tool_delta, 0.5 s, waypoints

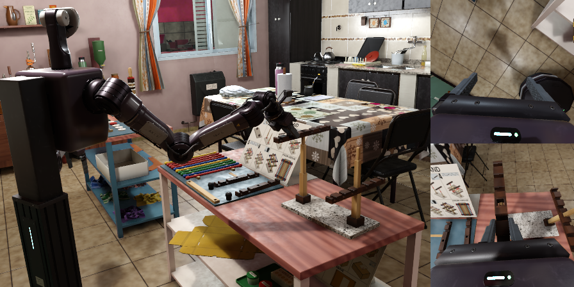R 278 412 1523, 56 74 37, 55 1 -84, 27. L -743 659 1983, 0 99 15, 83 9 -55, 110. Base. Camera 725, -1 27 96, 100 5 0

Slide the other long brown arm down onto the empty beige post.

R434502572500500500473 B500500500
